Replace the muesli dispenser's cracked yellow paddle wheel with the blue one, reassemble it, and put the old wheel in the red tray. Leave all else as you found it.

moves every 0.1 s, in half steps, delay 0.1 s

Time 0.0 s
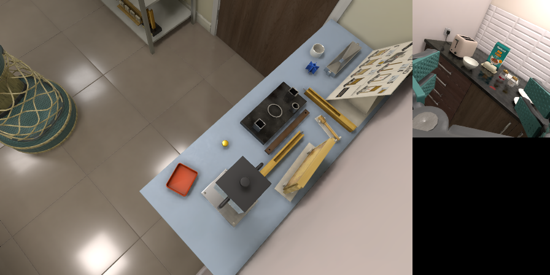C571 R293679276475507403404482524112e196631316

hold
B502500501
B508500503
B516500507
R506502499 B524500511
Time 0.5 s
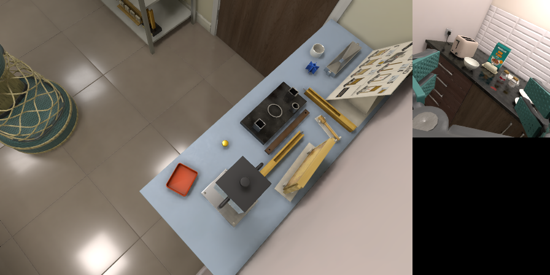C571 R295679276476507403404482523112e198631316

B532500514
B540501517
B547501521
B553501522
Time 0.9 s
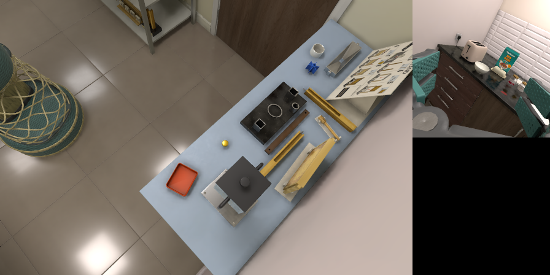C571 R317679274480507402403482518112e215631310

B558501524
B563501526
B566502528
R503500502 B569502530
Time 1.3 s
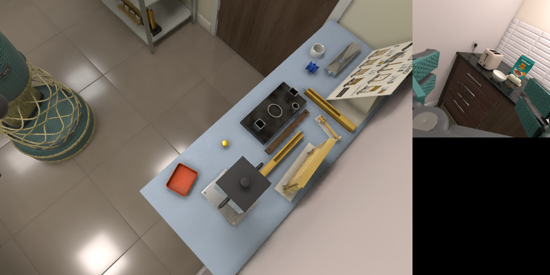C571 R353679272487507401402482511112e247631301

B571502530
B572502529
B572502530
B571502529
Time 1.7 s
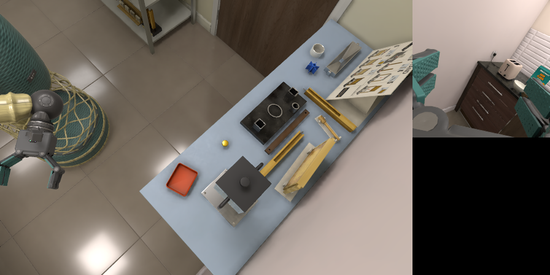C571 R397679274496507400402482502112e288631294

B569502529
B565502527
B561502525
B556501523
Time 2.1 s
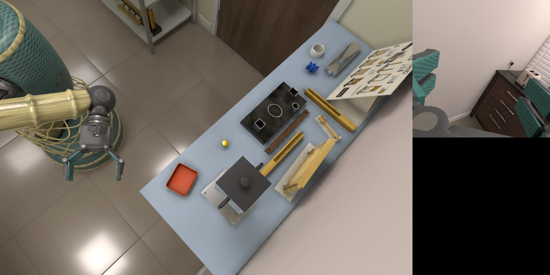C571 R438679280505507400402482494112e329631290

B551501521
B544501519
B538501516
R494498501 B530501512
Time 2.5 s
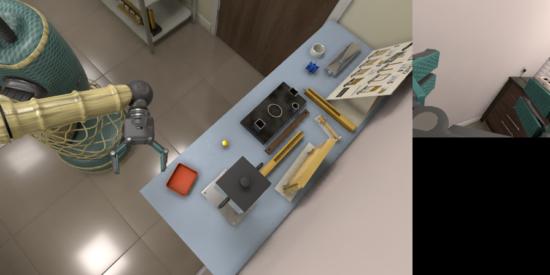C571 R467679286511507401402482488112e359631290

R496498499 B522501509
B514500505
hold
hold
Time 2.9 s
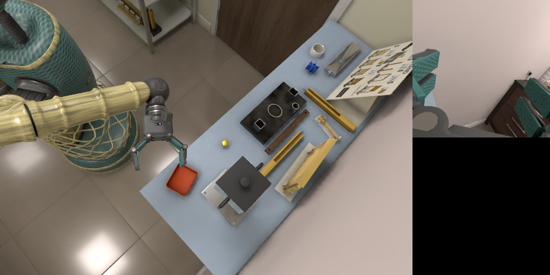C571 R478679289513507401403482486112e372631290

hold
hold
hold
hold
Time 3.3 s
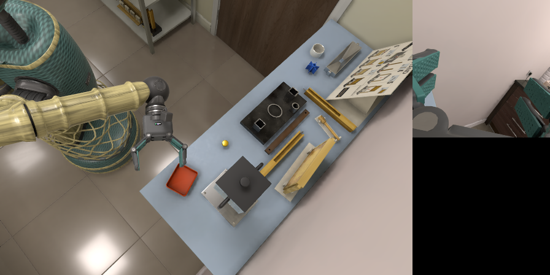C571 R477679289513507401403482486112e372631290

hold
R520506510497498510491e514484535
R540514519495496521500e531468572
R558520530492496529500e545460605
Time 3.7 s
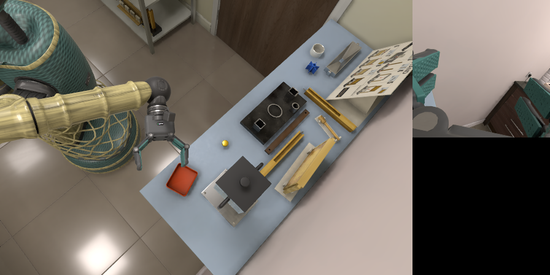C571 R480680290514507401404477485112e373630293

R564522534489494532500e554472599
R568522532490492535500e561492572
R570524529491492536500e564504552
R569526531491494536500e564510544
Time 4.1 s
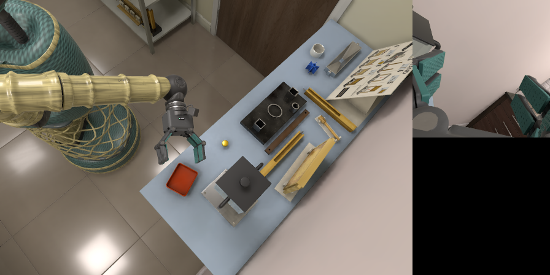C571 R494685296516503401413453484103e385625312

R569524535490492535500e563514543
R570524533490492535500e560516544
R568522529490492535500e558518542
R569524531490492535500e557520541
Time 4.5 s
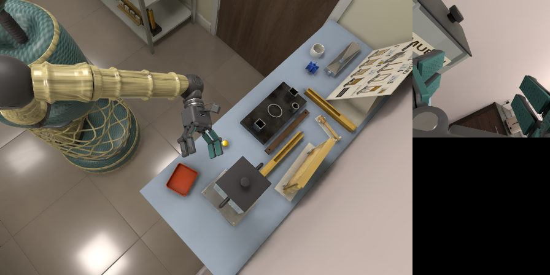C571 R511691303520501402431429485103e402628324

R568524532490492535500e555522540
R569524531490494535500e553524539
R569524528490494535500e552526538
R567524527490492535500e549526535
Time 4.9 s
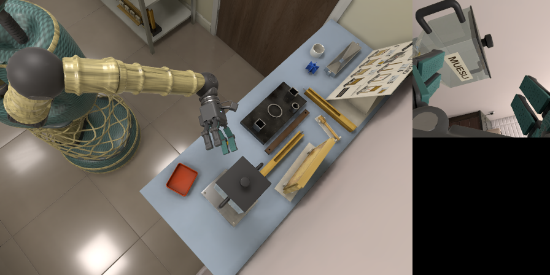C571 R524695309524499403450414488103e411632330

R568524525489492536500e548528533
R568524522489492536500e548530530
R571526517490492535500e546532526
R570524506490492535500e542534521
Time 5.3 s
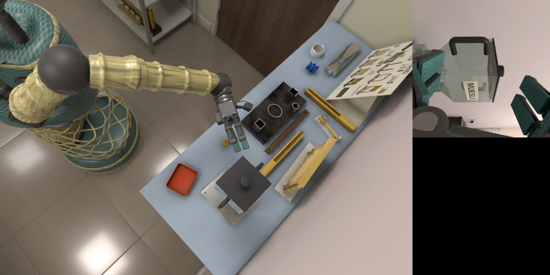C571 R539701314529499404475403494103e422638338

R564522497491494533500e539534514
R551518490493494527500e531528505
R538514488494496518500e522520501
R519506491496496509500
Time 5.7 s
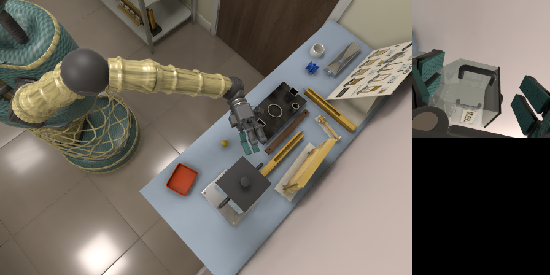C571 R552706313532500405497400499103e431646341

hold
R499498502
hold
R501500498
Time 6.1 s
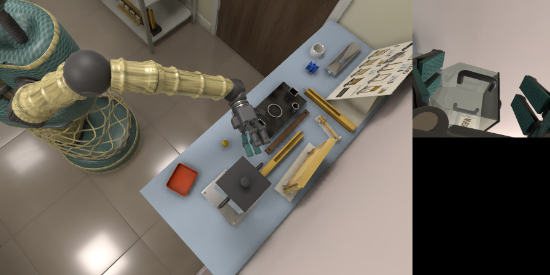C571 R553706312533500406500400500103e432647341

R499498487
R496496475
R495496462502498501500
R498498452502496501500e489496465
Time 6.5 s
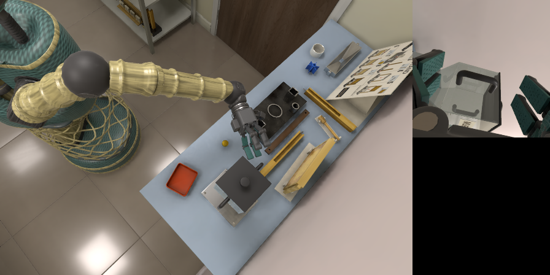C571 R553706307534500406500400500103e431646339

R502498450e493500462
R504500454e496504472
R506498465e499504482
R505498476e501504486
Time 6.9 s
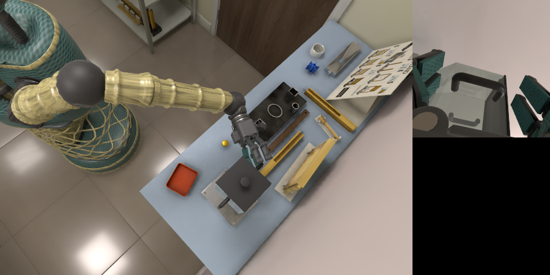C571 R554706298535501406500400500103e430646333

R502498487
R499500494
hold
hold
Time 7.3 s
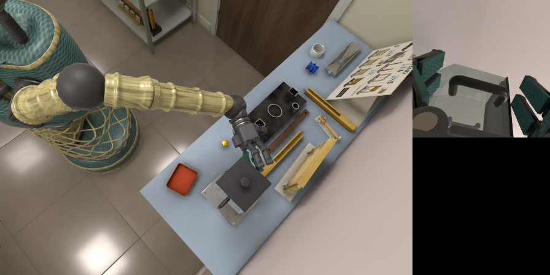C571 R554706296535501406500400500103e430647331

hold
hold
R500500500500500500460
hold
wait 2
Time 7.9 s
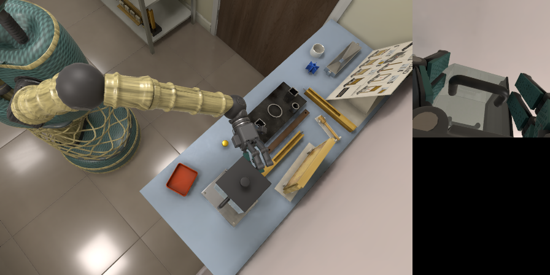C571 R554706296535501406500400499082e430647331

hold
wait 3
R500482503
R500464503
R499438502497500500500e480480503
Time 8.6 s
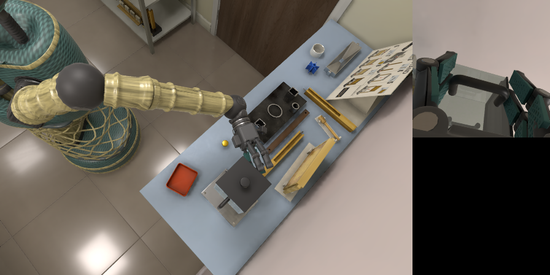C571 R554705295535501406500400499077e430646332

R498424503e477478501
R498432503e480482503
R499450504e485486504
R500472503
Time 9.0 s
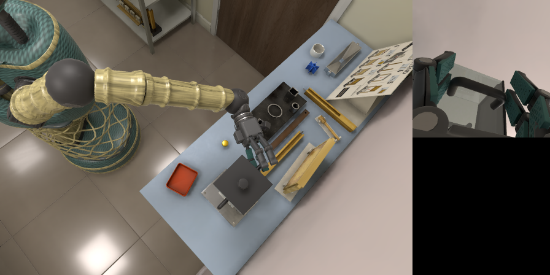C571 R554693295535500406500400500080e425642332

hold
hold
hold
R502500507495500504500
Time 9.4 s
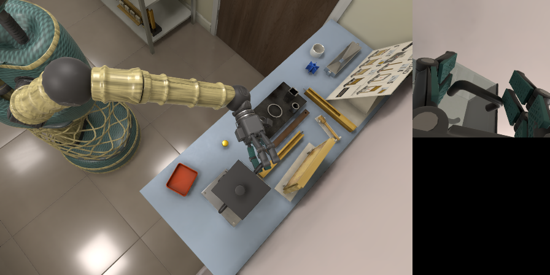C571 R554690296535501406500400499078e424642332

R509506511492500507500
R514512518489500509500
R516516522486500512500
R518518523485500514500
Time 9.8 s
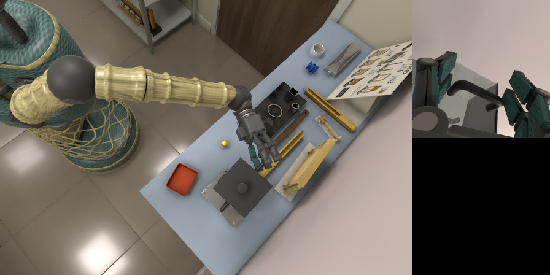C571 R556691297535498406504400503078e427643335

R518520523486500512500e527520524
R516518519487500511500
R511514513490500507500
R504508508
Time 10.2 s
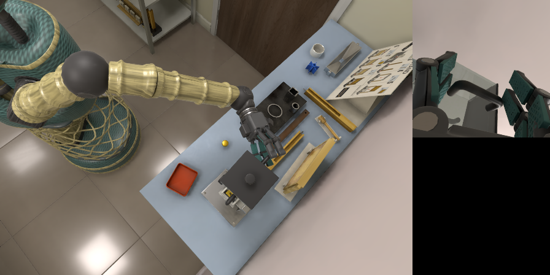C571 R560695302535491407514402514078e432647341

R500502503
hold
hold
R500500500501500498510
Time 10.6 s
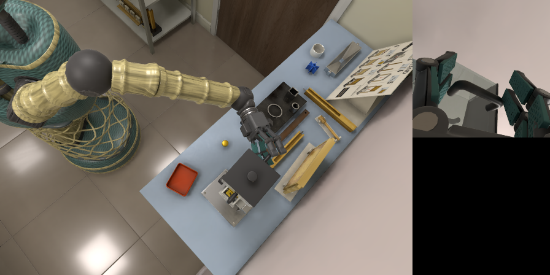C571 R560696303536490407516403517078e433648342

R500498500502500497506
R497496498509500491500
R495492496515500486500
R492488494520500483500e487492471
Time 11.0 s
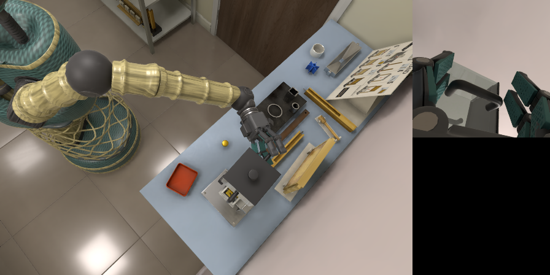C571 R561697303536492407514402514084e433647341

R492488494523500479500e485492467
R491492491521500481500e487492471
R495494494516500485500e489494477
R495494496509500491500
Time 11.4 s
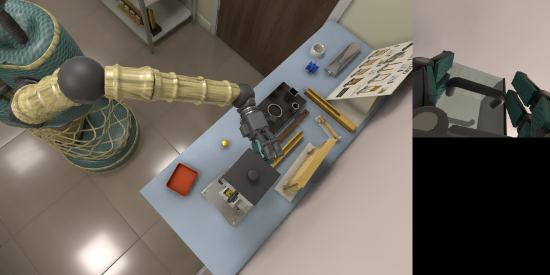C571 R559695301535502406499400498084e430646335

hold
hold
R500498503
R500498503500500500476
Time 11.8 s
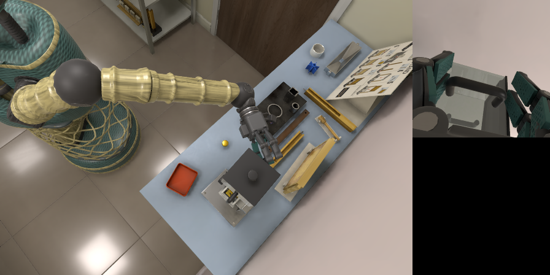C571 R558694300535504407495400494084e429645333

hold
hold
hold
hold
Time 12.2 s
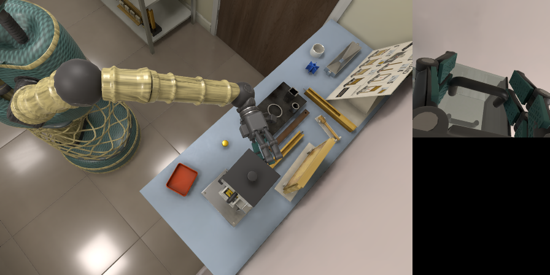C571 R559695300535504407495400494078e429645333

hold
R499494502499500502500
R504486505495500504500
R506476509491500509500
R506470512487502511500
R505470511487502511500
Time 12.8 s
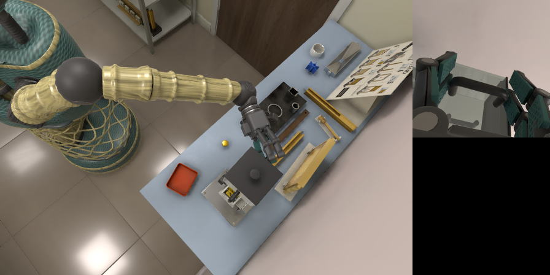C571 R560691302535502406499400497078e430645336

R502480507490500507500
hold
hold
R499496502495500504500
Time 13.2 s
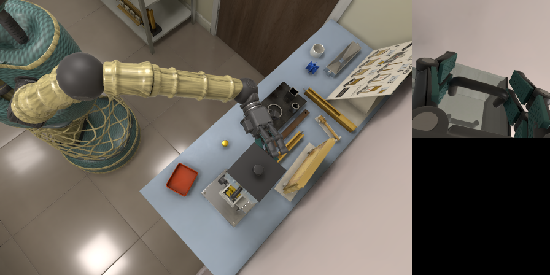C571 R560689302535500406500400500078e430645338

R497496500
R485494494e489494487
R467492484496500505500e475484480
R444490472496502505500e460470476
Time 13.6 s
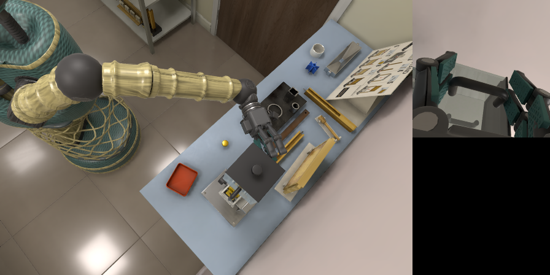C571 R559689302535500406501400501078e429644337

R425490463
R416490456495502504500
R411494452e435462463
R412498448496504505500e436468456
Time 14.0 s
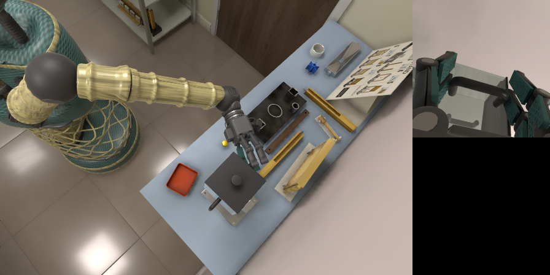C571 R543688293534499406501400502078e418637331

R413504446e439472461
R417514444496504505500e446476466
R421526445495504504500e454486464
R436548448495504504500
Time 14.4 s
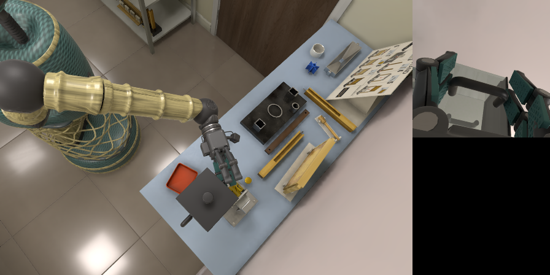C571 R524691281532499405502400502078e404630321

R451570455
R470582470496504505500e523518479
R479592485496504505500e541530481
R490600493496504505500e555536493
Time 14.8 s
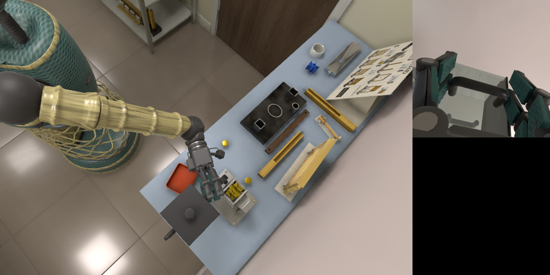C571 R515706273531499405503400502078e402632315

R498600499e560540502
R500592503496502505500e559542504
R499582502e553540502
R497562500
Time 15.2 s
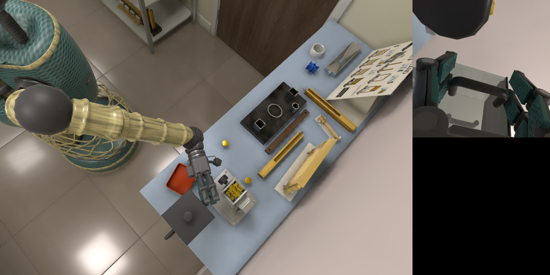C571 R514728272529499404503400502078e414640313

R499544502
R498528503
R498520503498502503500e514514495
R497510500e508510493
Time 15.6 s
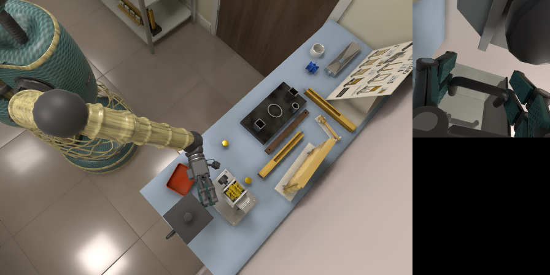C571 R514738272529499404503400502078e421646313

Re502502501
hold
hold
hold
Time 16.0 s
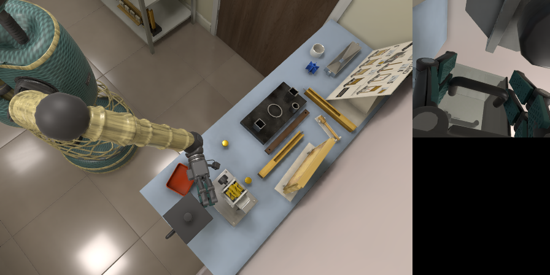C571 R514739272528499404503400501078e422647311

hold
hold
R499494502
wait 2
R499496502500500500519
hold
R499498502
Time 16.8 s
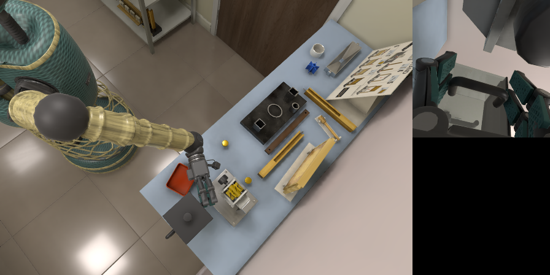C571 R514739272528500404501400500084e421647311

hold
hold
hold
hold
R499500519
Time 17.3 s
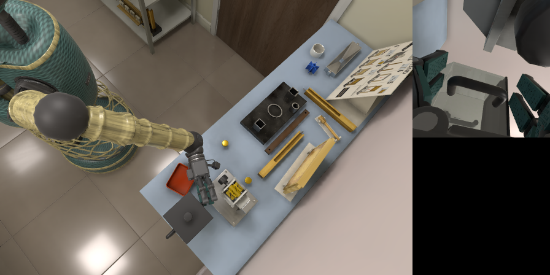C571 R514739272528500404503400501097e422647312

R496500536501500498500
R497498555505502496500e505492521
R500496562515506493500e500494510
R505496551523508489500e495496494
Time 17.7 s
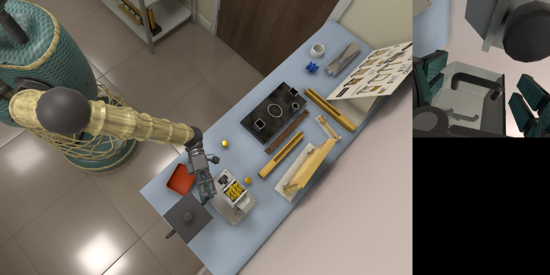C571 R514739279528501404501400500097e422646315

R511492535529510487500e488500479
R516490526532512486500e486502472
R515492523532514486500e488504472
R515492523532512486500e490506470
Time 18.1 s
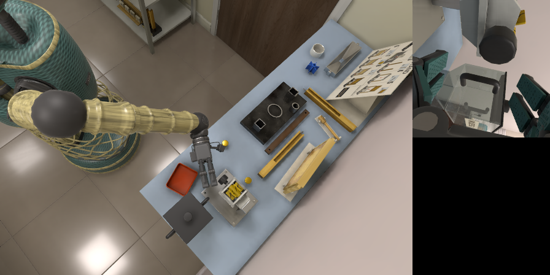C571 R516738288521518404491402480097e420646312

R515492521532512486500e488506469
R513492519532512486500e488506469
R515490521531512485500e490508470
R515490521531512485500e488508469
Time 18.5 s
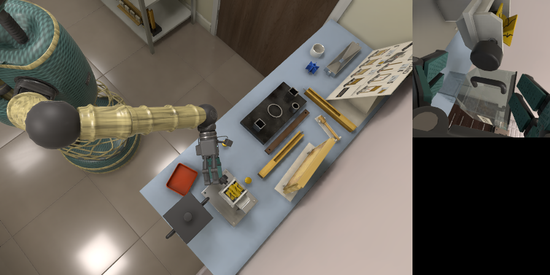C571 R519736292515539409479411459097e418647305

R511488518532512486500e485508467
R508486516532512486500e483508465
R507486515532512486500e481508464
R506484512531512485500e481510461
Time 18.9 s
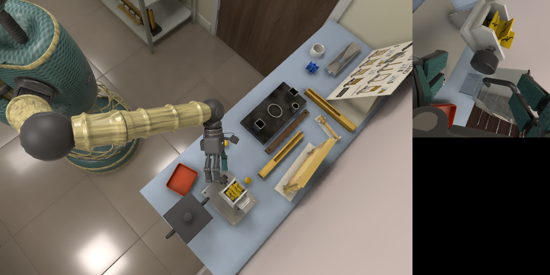C571 R522734297512557419465426442097e415649299

R505484511532512484500
R502482507533512485500
R501480506532512486500
R498478503532512486500
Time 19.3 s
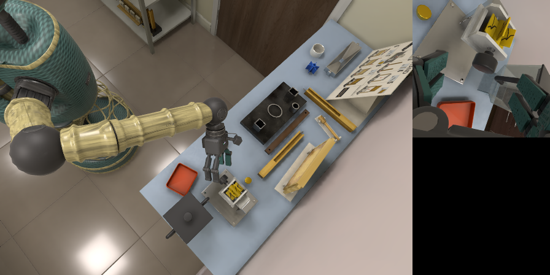C571 R523730299513574434452446431097e410651290

R496476502532512486500e468516452
R494474498532512486500e466518448
R492474497531512485500e465518450
R492474497531512485500
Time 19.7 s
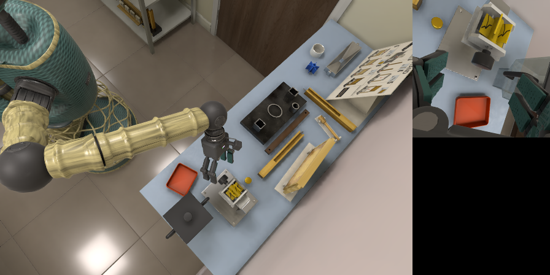C571 R522725299516586452441469426097e404654281

R492474497532512486500
R492476497529510487500
R494478498525510489500
R497486500515506493500
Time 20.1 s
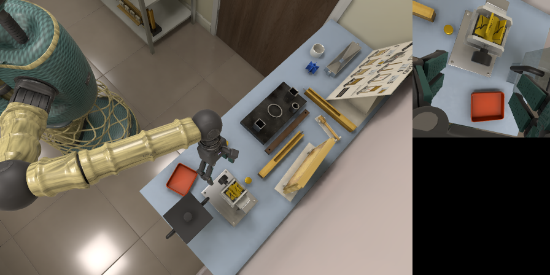C571 R520720298522593470432493427097e396657271

hold
R500500503
hold
R500502500500500500460
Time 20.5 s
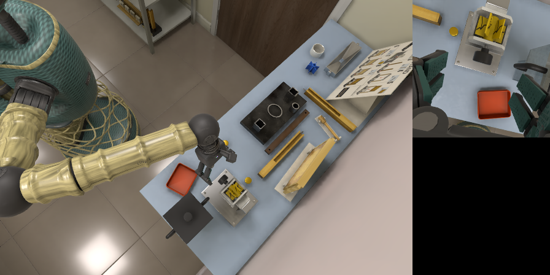C571 R520718298524594476430500429097e394658269

R504514498
R506528495
R509538491e509516491
R509540491e511518491
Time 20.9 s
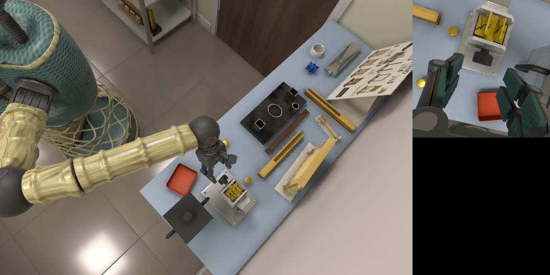C571 R521722298524594476430500429056e394659268

R510542490498502499500e510518493
R511542491
R509538491
R506530495
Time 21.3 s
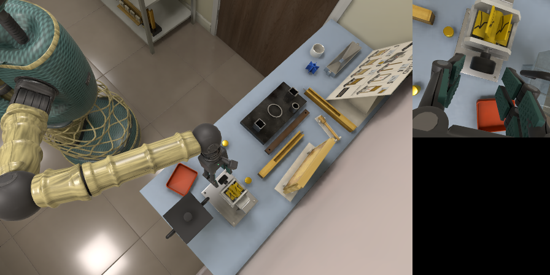C571 R523731295524594475429500429057e397663267

R504516498
hold
R499498502
hold
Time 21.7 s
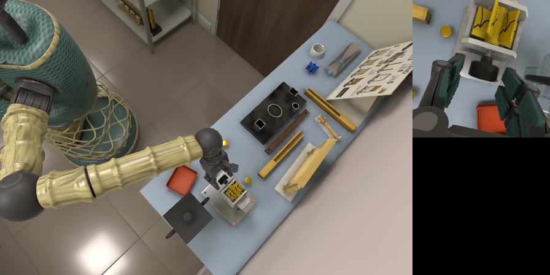C571 R524735294524594475429500429057e398664267

R500500500500500500469
hold
hold
R499498502
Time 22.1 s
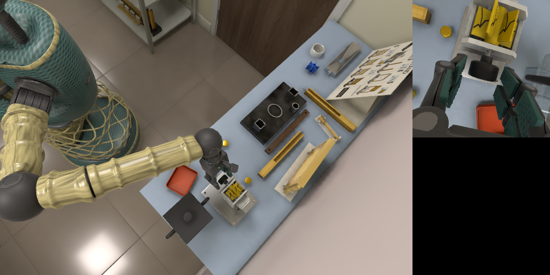C571 R524735294524594475429500429043e398664267

hold
hold
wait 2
R489498512
R478498524
